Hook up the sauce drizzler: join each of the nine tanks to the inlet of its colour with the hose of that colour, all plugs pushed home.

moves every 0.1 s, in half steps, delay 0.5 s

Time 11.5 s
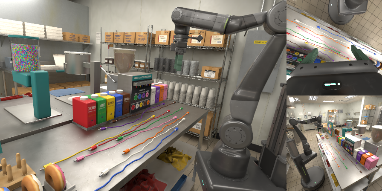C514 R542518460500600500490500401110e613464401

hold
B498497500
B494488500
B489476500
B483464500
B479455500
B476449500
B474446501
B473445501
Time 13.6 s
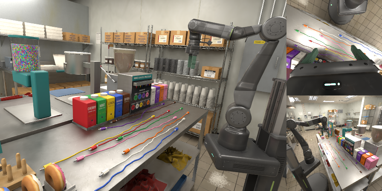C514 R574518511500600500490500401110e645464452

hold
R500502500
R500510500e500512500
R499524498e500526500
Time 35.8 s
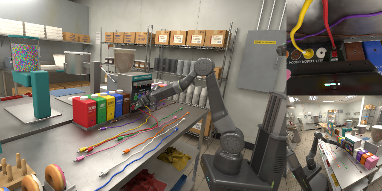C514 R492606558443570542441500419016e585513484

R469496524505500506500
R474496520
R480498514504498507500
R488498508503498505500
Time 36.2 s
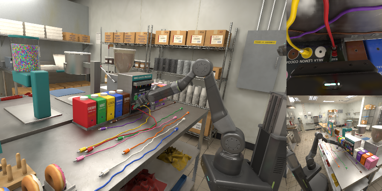C514 R490606560442570542441500419016e582515486

R496498504501500502500
R502498499500500500500
R504498498
hold
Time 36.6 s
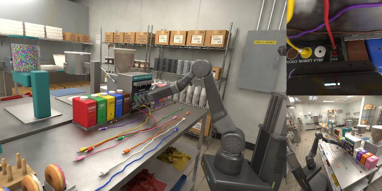C514 R490606560443570542441500419016e582515486

hold
hold
hold
R505498497
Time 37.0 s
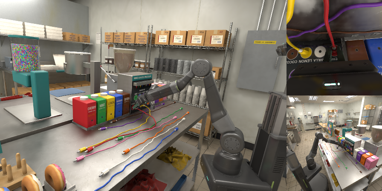C514 R490606560443571542441500419016e582515486

R506498499
hold
hold
R505498497500500500511
hold
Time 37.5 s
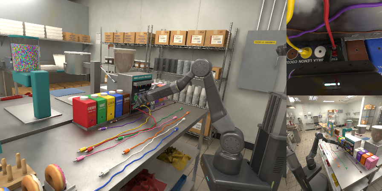C514 R490606560442570542441500419016e583515486

hold
hold
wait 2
R508490494
R521478488
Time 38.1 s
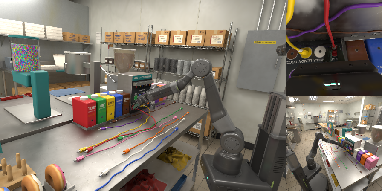C514 R490606560442570542441500419016e583515486

R539468489500508500500
R561468501500518500500
R580476518500530500500
R596486537500542500500
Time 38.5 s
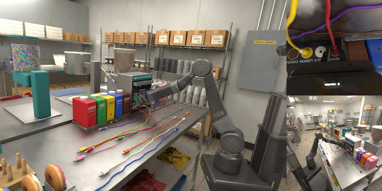C514 R490606560442570542441500419027e584514485

R604492549500548500500
R607496554500550500500
R609498553500552500500
R609500553500552500500
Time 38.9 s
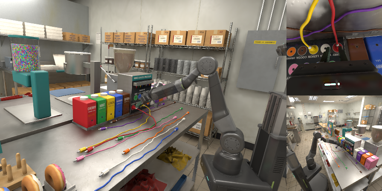C514 R498601559445570545436500423027e590510482

R609500553502552499500
R609502553502552499500
R608502552500552500500
R608502552500552500500
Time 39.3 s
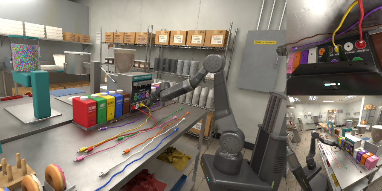C514 R521599569464571561414500449027e598507482

R608502552500552500500
R608502552500552500500
R607502550499552498500
R607502550499552498500
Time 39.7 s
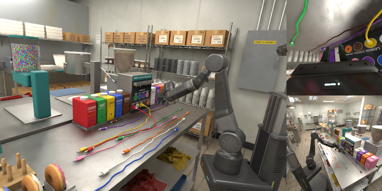C514 R545599581490570570401500486027e602507485

R598502545500548500500
R580502536500540500500
R554500523500526500500
R524500508
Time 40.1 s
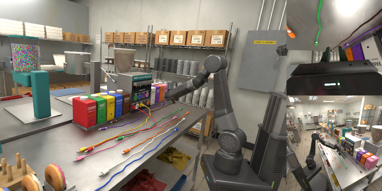C514 R572600594521571568405500530027e602509493

R506498499
hold
R499498498500502500500
hold
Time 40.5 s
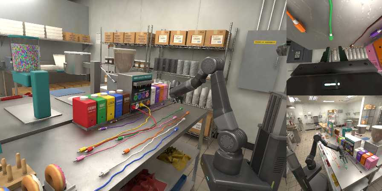C514 R590600603541571558418500558027e602512500

hold
R501522502
R503546505
R505556506500502500500
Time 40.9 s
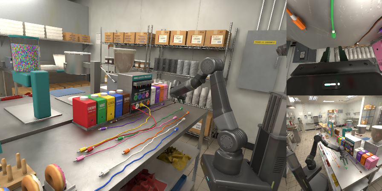C514 R593600604543571556421500561027e603513502

R504554504
R503544501
R504530500
R504514498
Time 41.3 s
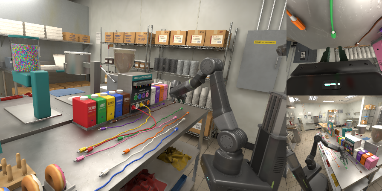C514 R593604605544571555422500562027e601514505

hold
hold
R499498498500502500473
hold
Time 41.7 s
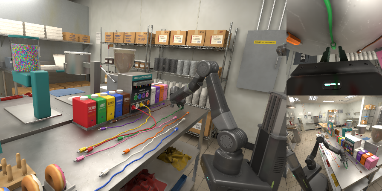C514 R594614606544571555422500563027e599517509

hold
hold
hold
hold
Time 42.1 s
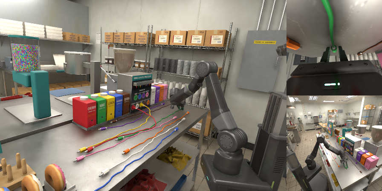C514 R594616606544571555422500563027e599518510

hold
hold
hold
hold
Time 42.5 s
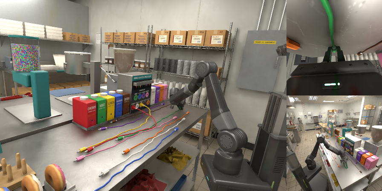C514 R594616606545571554423500563016e598518510

R499500498
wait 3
R498472496500498500500
R496440496500496500500
R483414488500488500500
R469404482500480500500
R452406470500470500500
R437420462500460500500
R428440458500452500500
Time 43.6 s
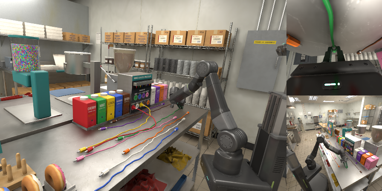C514 R593612606544571555422500563016e599517509

R422462456501450502500
R419480453501450502500
R418490451500450500500
R416494452500450500500
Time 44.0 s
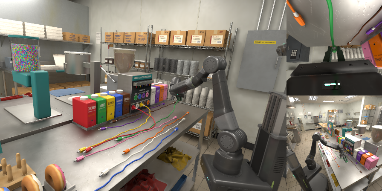C514 R583591600531571564410500543016e606508492

R415494450500450500500
R414494447498450501500
R411492446498452501500
R408492445500452500500
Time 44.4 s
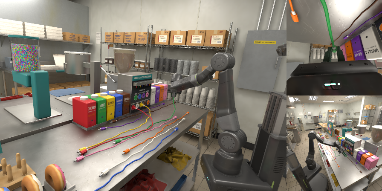C514 R567585592508571570401500511016e609505484

R405494442500450500500
R401494439498450501500
R398492439498452501500
R398494439500456500500
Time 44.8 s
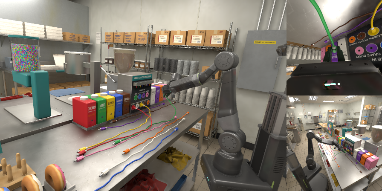C514 R545584579478571567405500468016e611503477

R403498443500462500500
R418510460501472502500
R437522480500482500500
R459528498
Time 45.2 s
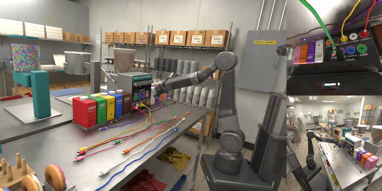C514 R526583568457571556420500439016e610503475

R478528509498498501500
R492518506
hold
hold
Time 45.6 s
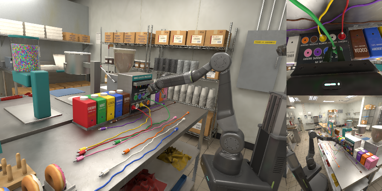C514 R506584558445571544438501421016e603505476

hold
hold
hold
R495494507499500498500
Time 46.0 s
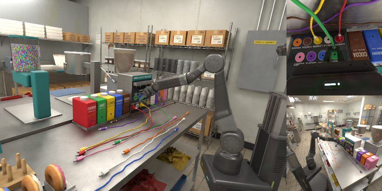C514 R501589559444571542440500420016e597507479

R485488514498498496500
R481490516498498496500
R481492516498500496500
R480496514499500498500
R478498515501500502500
R478498518503500505500
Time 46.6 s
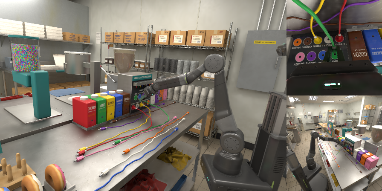C514 R501589560444571542440500420016e596508480

R472498520
R471496523505500506500
R464498527
R466498526507500510500
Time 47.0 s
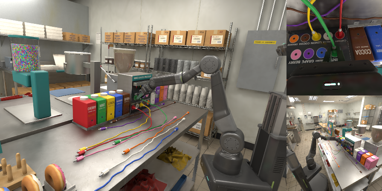C514 R496587563445573540441500419016e592510483

hold
R479498517506500508500
R487498511504500505500
R495498504504500503500
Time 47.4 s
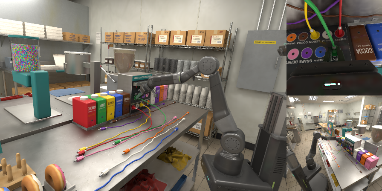C514 R494587565445573540441500419016e590511484

R502498499501500502500
R502498499500500500500
hold
hold
